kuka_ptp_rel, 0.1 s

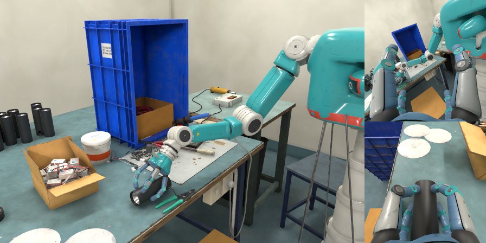R joints 23 21 23 66 -150 46 -70, 610 -518 44, 78 -6 -62, -48 -69 -55, 49, tips 0 -23 123, 24 0 123, 0 39 126, -39 0 126. L joints 46 24 -17 86 -55 89 -126, 412 59 360, -47 -88 -7, -81 40 42, 126, tips 0 73 123, 73 0 123, 0 -73 123, -73 0 123. Torso joints 476. Camera 1141 85 570, -72 -60 -35, -64 77 -1

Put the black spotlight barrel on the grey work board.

R: PTP_REL {A1 -0.28, A2 1.28, A3 0.28, A4 1.74, A5 0.68, A6 2.06, A7 0.56}
R: GRIP(34.2)
L: PTP_REL {A1 -0.05, A2 0.04, A3 0.04, A4 0.05, A5 0.03, A6 0.02, A7 0.00}
